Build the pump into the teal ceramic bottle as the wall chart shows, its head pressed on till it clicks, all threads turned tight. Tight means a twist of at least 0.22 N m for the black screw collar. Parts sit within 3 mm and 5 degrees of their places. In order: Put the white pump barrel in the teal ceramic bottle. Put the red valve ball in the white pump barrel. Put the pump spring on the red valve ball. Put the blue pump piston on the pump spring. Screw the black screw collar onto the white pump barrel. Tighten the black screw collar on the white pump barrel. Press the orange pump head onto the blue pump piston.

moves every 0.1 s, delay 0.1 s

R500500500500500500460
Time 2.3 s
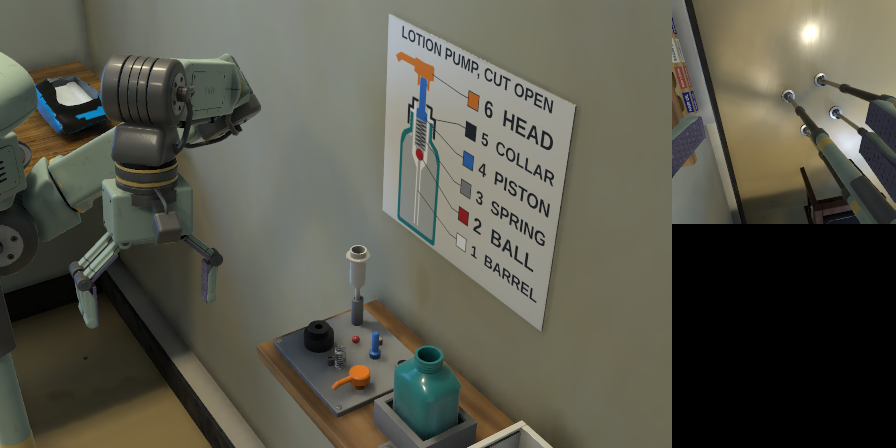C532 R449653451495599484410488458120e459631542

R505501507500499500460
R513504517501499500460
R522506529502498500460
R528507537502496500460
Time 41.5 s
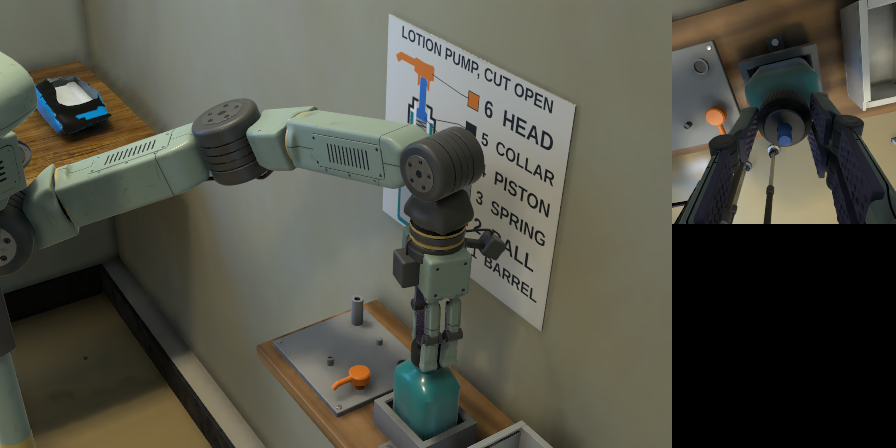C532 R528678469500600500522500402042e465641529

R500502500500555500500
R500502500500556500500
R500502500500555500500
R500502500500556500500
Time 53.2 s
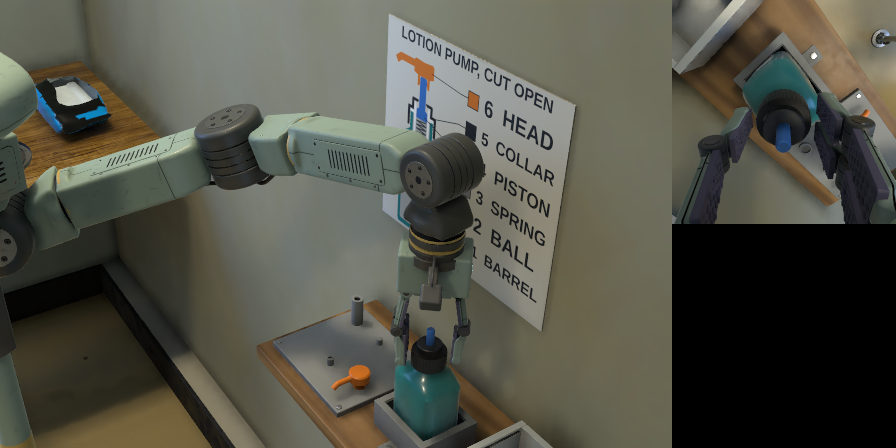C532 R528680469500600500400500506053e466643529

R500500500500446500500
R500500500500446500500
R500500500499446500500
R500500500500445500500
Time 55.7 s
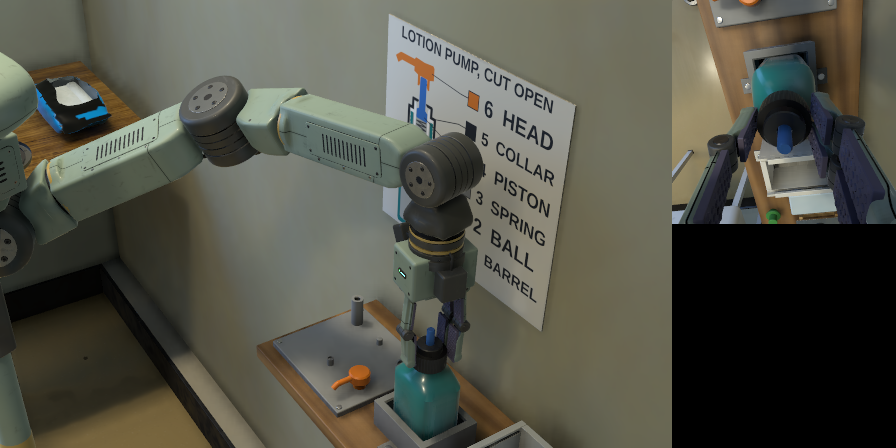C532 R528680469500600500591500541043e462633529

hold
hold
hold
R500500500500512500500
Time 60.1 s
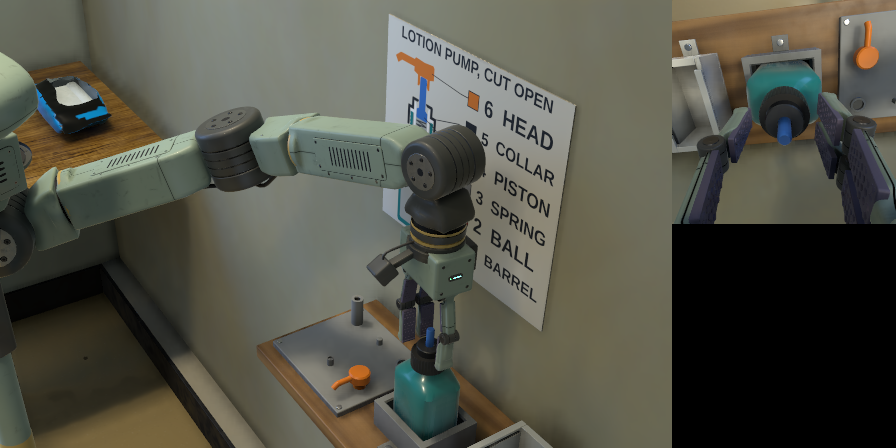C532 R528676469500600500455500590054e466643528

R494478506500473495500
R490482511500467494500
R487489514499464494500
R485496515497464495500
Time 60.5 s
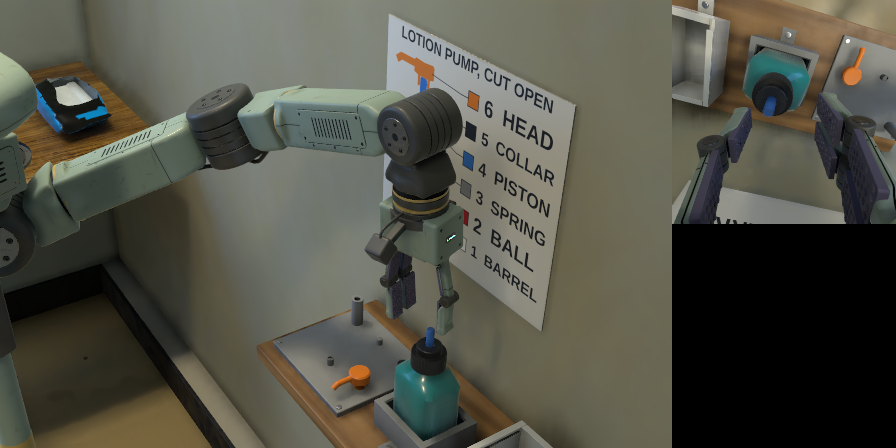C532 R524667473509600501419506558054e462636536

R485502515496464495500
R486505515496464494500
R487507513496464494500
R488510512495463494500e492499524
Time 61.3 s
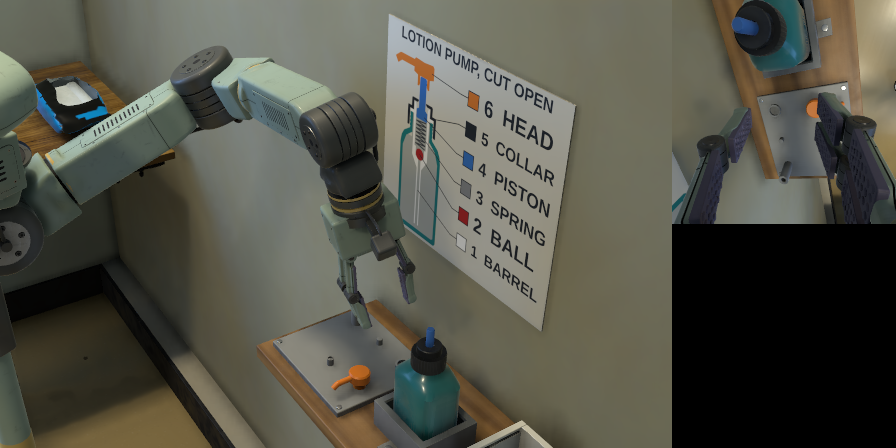C532 R514673483524597503411523461054e455633556

R492516509491465494500e496511517
R492516508490465494500e493505516
R492517507489465493500
R494519506489466493500
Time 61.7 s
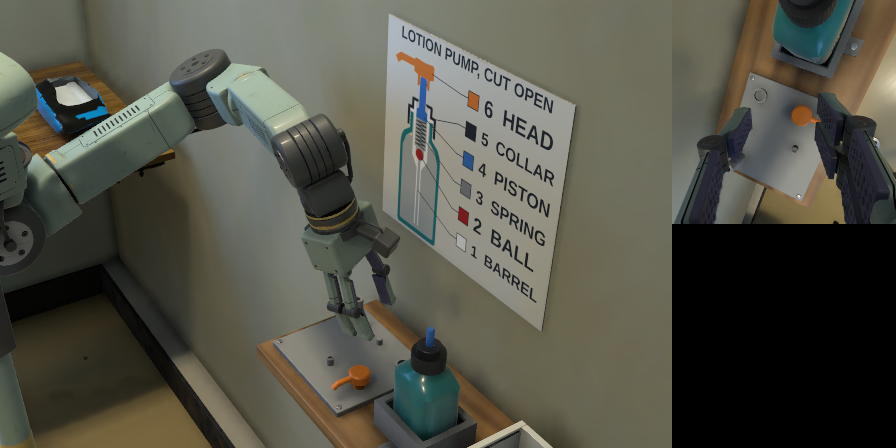C532 R510681487533594504451521415054e452637565

R495522506488466493500
R496524505487467493500
R497522504488471494500
R498520502490477495500
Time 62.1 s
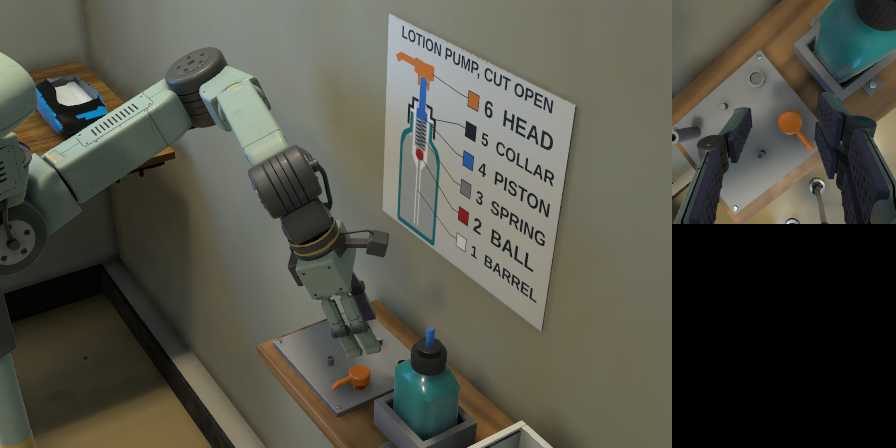C532 R508690489540592505493509401054e450638569

R499515501493484497500
R499509501497491499500
R500503500499497499500
hold
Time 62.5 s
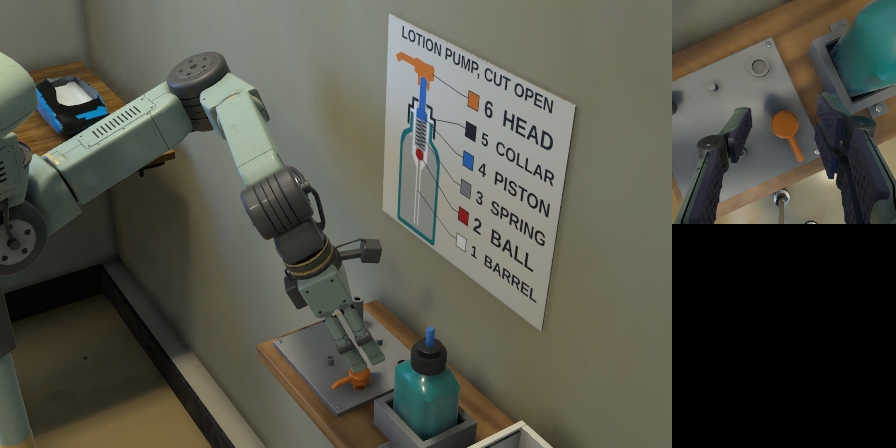C532 R508695490543590506514500401054e450641571

R500500500500500500500
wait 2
R500508500500500500490
R500516500
R500521500e504513502
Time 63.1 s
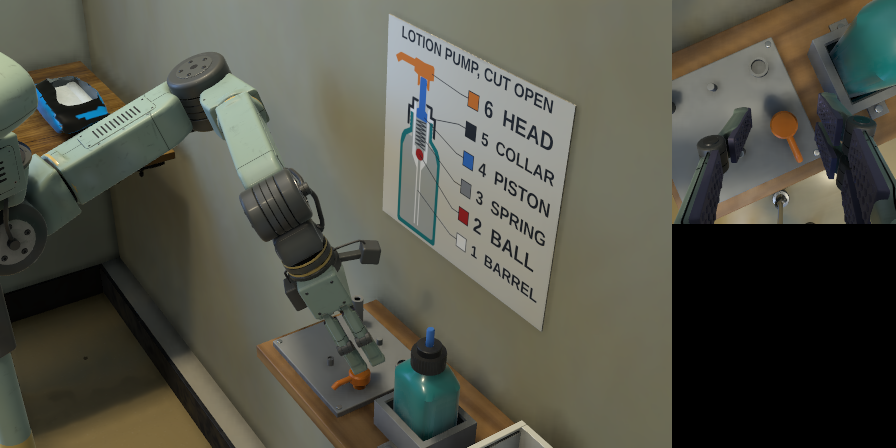C532 R508698490543590506514500401052e451642571

R500522500
R499518500
R499512500
R500506500
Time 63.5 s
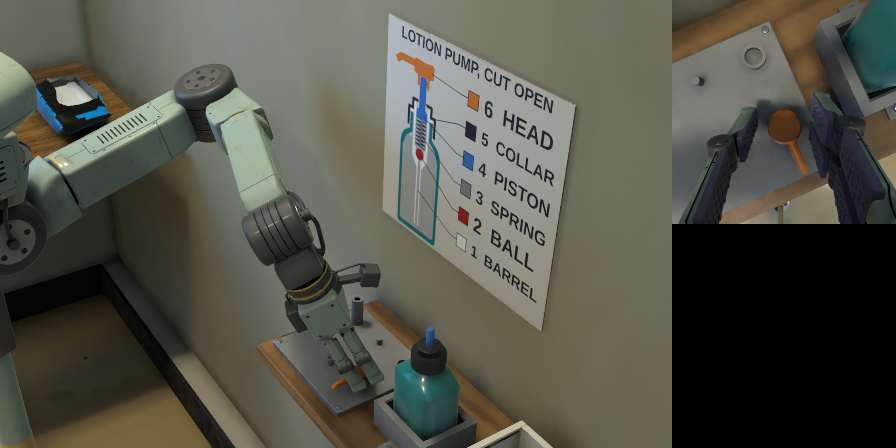C532 R508705490543590506514500401044e452646571

hold
hold
hold
R500500500500500500475
hold
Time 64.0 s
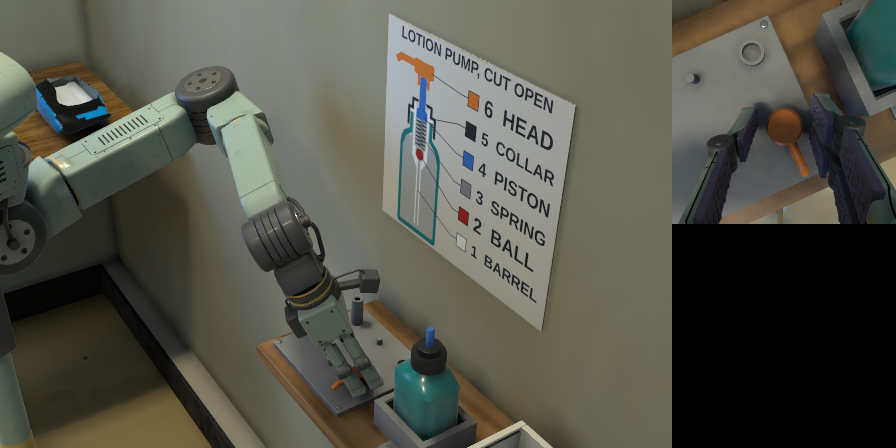C532 R508707490543590506514500401044e452647571

hold
hold
hold
hold
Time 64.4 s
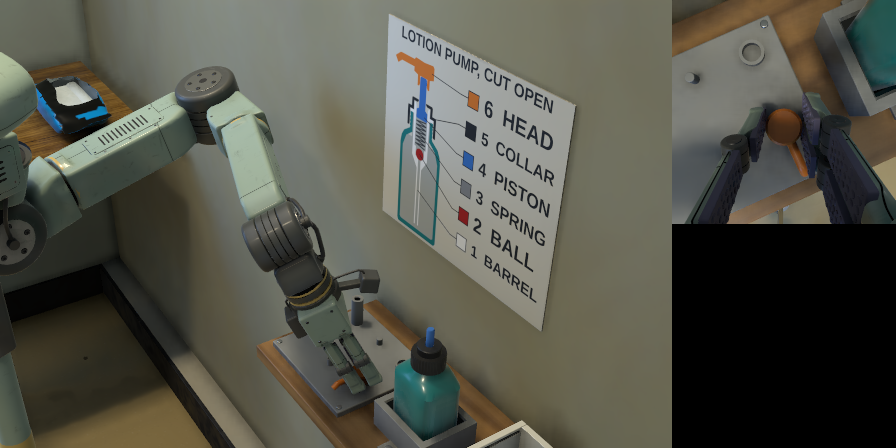C532 R508707490543590506514500401029e452647571

hold
hold
hold
hold
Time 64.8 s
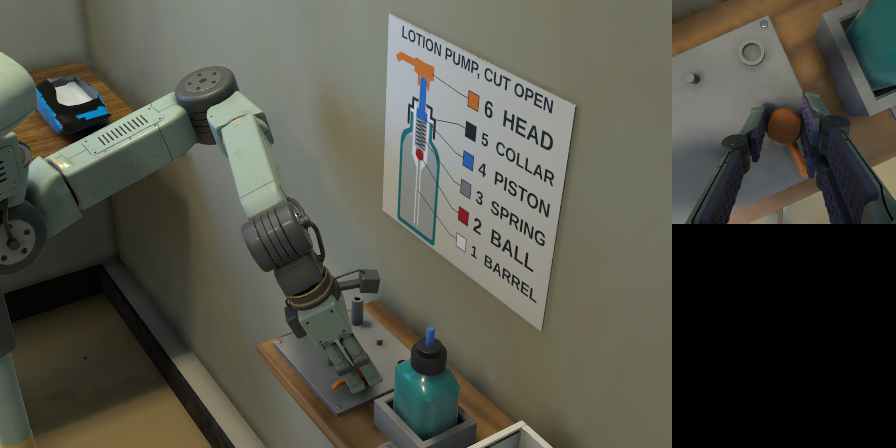C532 R508707490543590506514500401029e452647571

R500496500
R500488500
R501478498
R502469496
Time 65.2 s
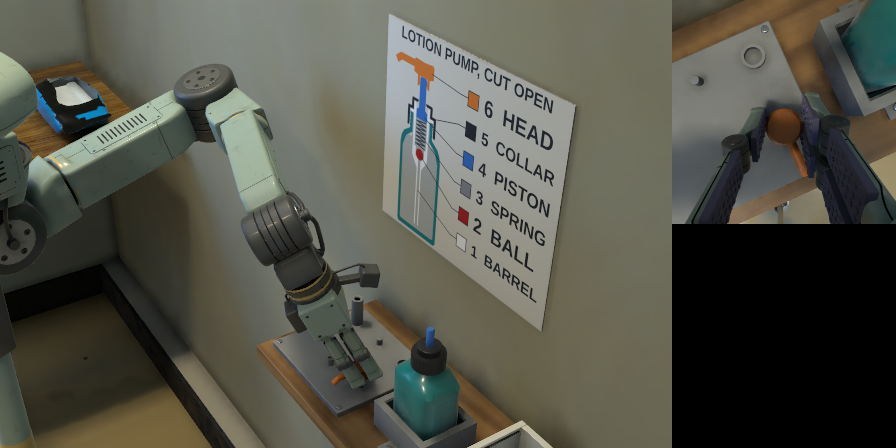C532 R508703490543590506514500401028e452646571

R505462492500501500500
R509457487500502500500
R511456483500502500500e510496481
R513456480500502500500e513499477
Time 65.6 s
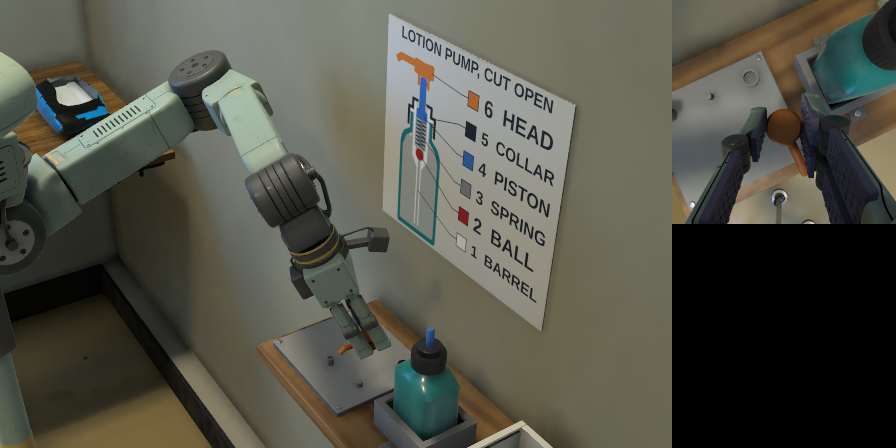C532 R511686485543590505512500401028e452639567

R514458479e510491473
R515457476500502500500
R515462475
R515470477500501499500
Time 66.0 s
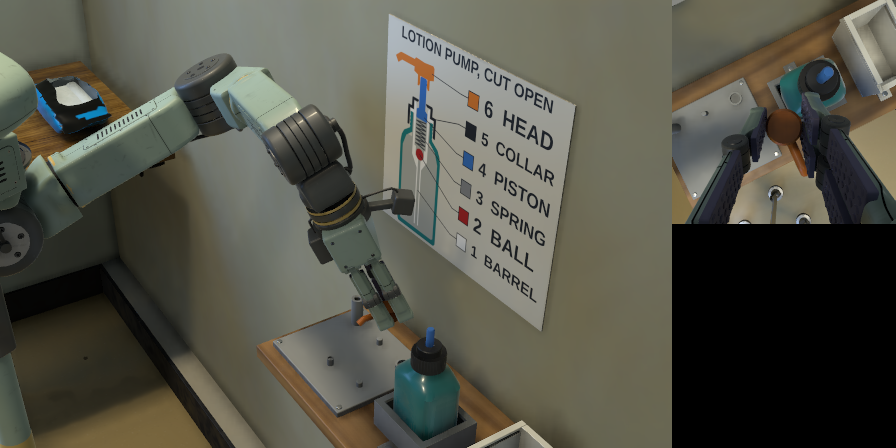C532 R518666474542591504509500400028e457634552

R513482482
R509496487500501499500
R505504493
R502505498
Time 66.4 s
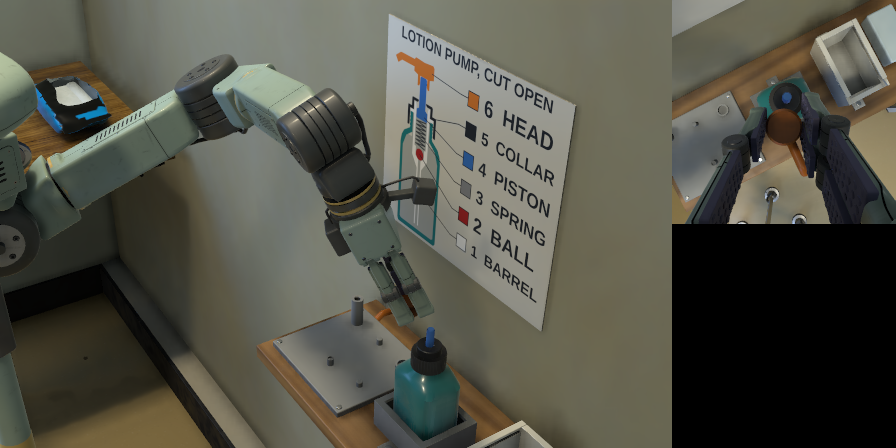C532 R522662468543590504508500400028e458632545

R501502499
hold
hold
hold
R509501501
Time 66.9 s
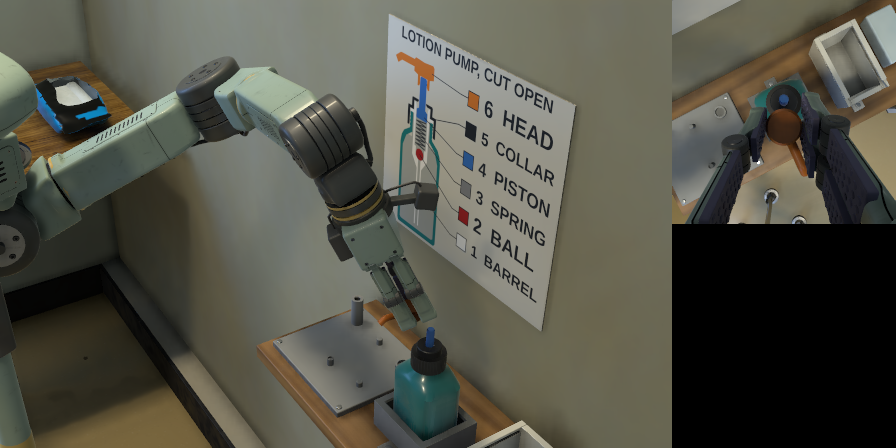C532 R522663468543590503508500400028e459632545

R517502502
R517503501
R510503501
R505504501
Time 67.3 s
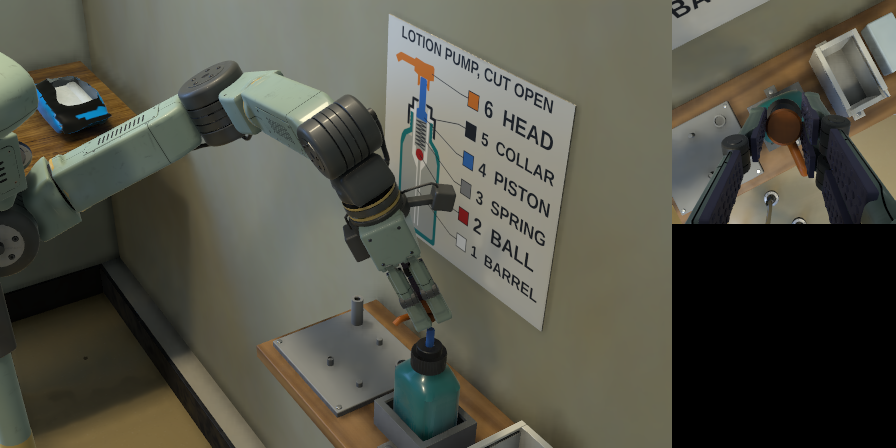C532 R527664468542591503508500400028e460633543

R502506500
R501508500
R501508500
R501508500
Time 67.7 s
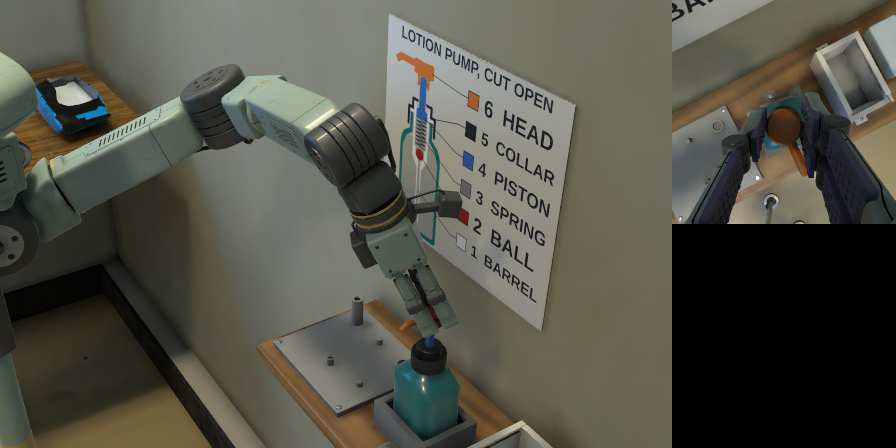C532 R529666469543590503508500400028e460634543

R501511500
R502514501
R503517501
R503519501
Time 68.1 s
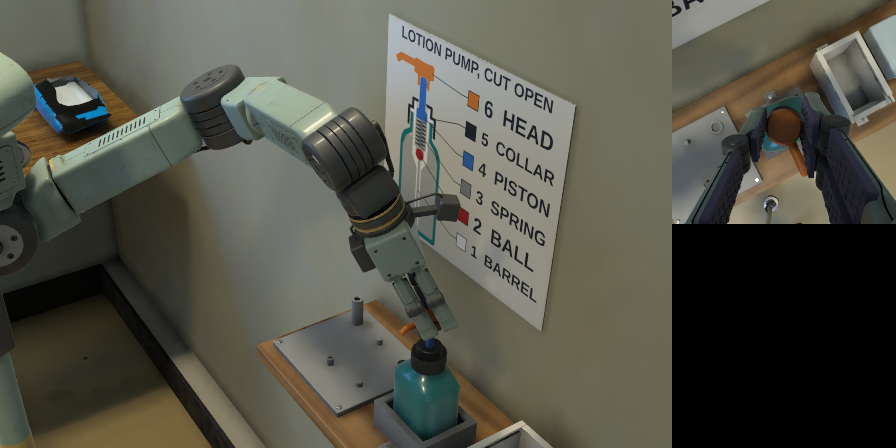C532 R529667469544590503508500400028e460635544

R504522501
hold
R503516500
R501510500
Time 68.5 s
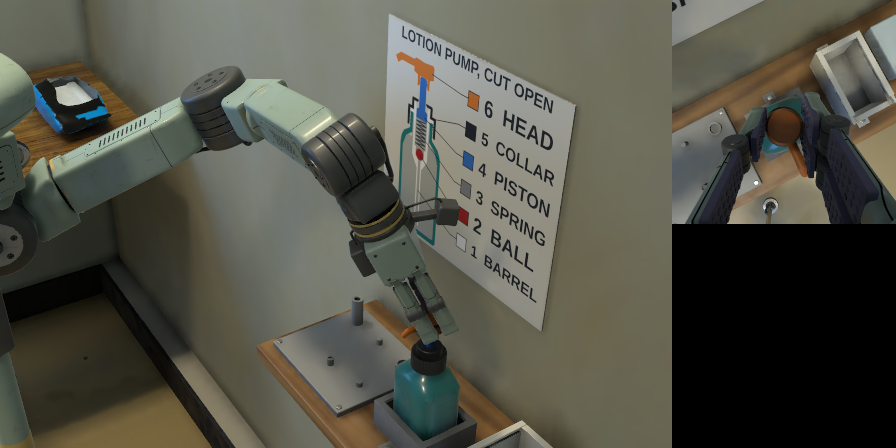C532 R529668469544590503508500400028e460636544

R500503500
R499502501
hold
R499502500
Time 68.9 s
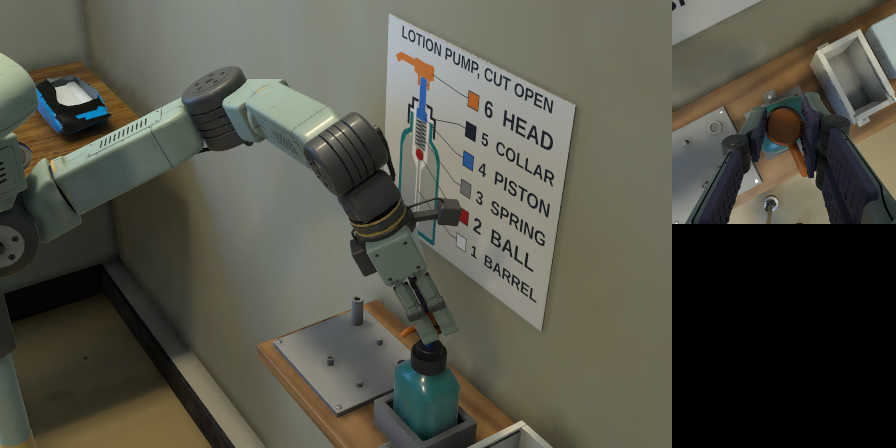C532 R529668469543590503508500400028e460635544

R500502500
R500502500500500501523
hold
hold
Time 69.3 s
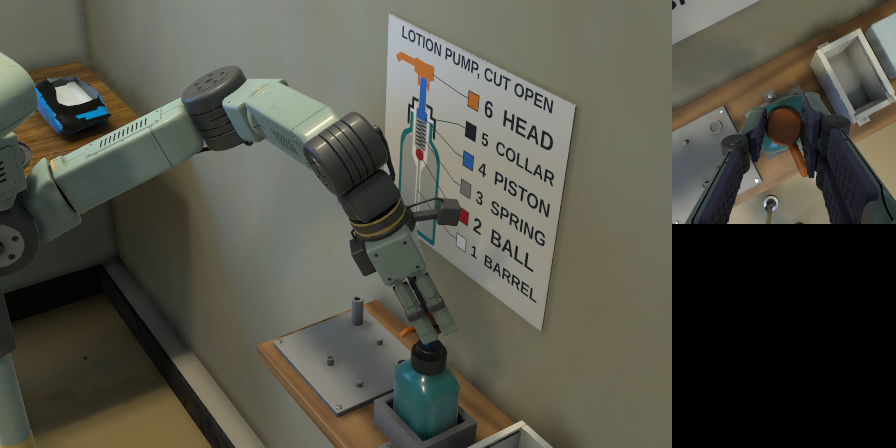C532 R529668469543590503508500400031e460635544

hold
hold
hold
R500498500
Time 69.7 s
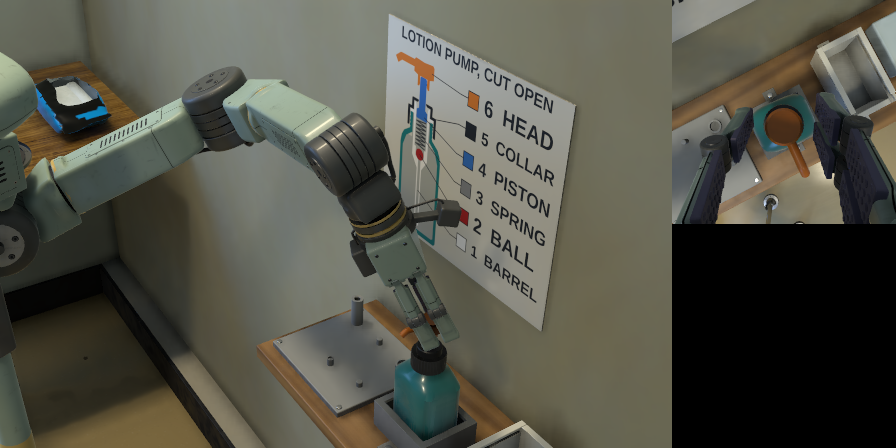C532 R529669469543590503508500400052e460635544

R500490500
R499481500
R493473501
R487468502
